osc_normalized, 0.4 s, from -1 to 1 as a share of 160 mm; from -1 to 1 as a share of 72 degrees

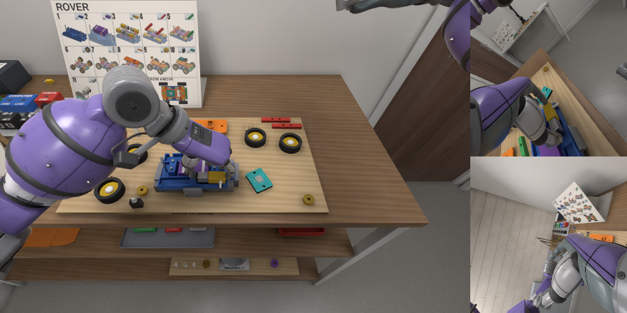R 541 -152 1194, -72 66 20, 58 73 -35, 52, tips 15 1 124, 15 92 125, 7 44 75, -10 41 66. L 445 52 878, 15 7 -99, 1 100 7, 40, tips 15 -10 124, 15 -83 125, 6 -45 63, -10 -43 56. Base. Head 0 50. Camera 179 0 1254, 64 0 -77, 0 -100 0

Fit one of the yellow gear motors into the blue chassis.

[0.000, 0.000, 0.000, 0.000, 0.000, 0.000, -0.07, 0.000, 0.000, 0.000, 0.000, 0.000, 0.000, 0.000, 0.000, 0.000, 0.000, 0.000, 0.000, -0.005, -0.009, -0.016, -0.021, 0.041, 0.000, 0.49, 0.000, 0.000, 0.000, 0.000, 0.000, 0.000, 0.000, 0.000, 0.000, 0.000, 0.000, 0.000, 0.000, 0.000, 0.000, 0.000, 0.000]
